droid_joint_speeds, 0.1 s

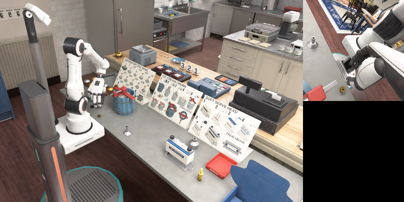R joints -31 3 129 -35 104 145, 293 101 148, -1 -2 -100, -83 -56 2, 42, tips 21 35 177, 34 98 178, 8 98 178, -14 58 94, -30 55 85. Torso joints 510. Base. Camera -504 -1229 1133, 60 60 -53, 72 -69 4

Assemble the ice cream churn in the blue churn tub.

[-0.67, 0.49, -0.11, 0.00, -0.59, 0.05, 0.69, 0.000, 0.000, 0.000, 0.000, 0.000, 0.000, 0.000, 0.000, 0.000, 0.000, 0.000, 0.000, 0.000, 0.000, 0.000, 0.000, 0.000, 0.000, 0.00]
